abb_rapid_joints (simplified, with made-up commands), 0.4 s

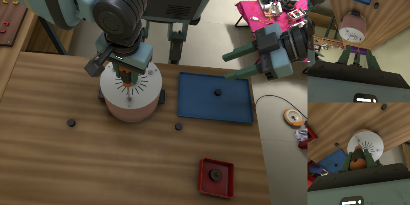R joints 136 26 -101 103 -69 86 92, 453 -87 281, 0 0 -100, -32 -95 0, 33. L joints 112 63 -73 117 123 -68 -37, 425 166 323, 1 -71 -71, 100 1 1, 46. Torso joints 444. Base. Camera 718 -31 730, -40 4 -92, -7 100 7
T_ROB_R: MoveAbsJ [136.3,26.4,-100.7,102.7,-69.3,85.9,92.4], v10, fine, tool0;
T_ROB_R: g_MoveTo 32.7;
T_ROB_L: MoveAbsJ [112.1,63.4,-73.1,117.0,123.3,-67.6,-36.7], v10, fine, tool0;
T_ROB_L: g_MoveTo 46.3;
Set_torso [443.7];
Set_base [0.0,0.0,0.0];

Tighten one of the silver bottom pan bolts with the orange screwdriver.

T_ROB_R: MoveAbsJ [137.1,26.4,-100.0,102.2,-68.4,86.9,92.0], v20, fine, tool0;
T_ROB_R: g_MoveTo 0.0;
T_ROB_L: MoveAbsJ [112.0,63.5,-73.1,117.0,123.3,-67.5,-36.7], v10, fine, tool0;
Set_base [0.0,-0.2,0.0];
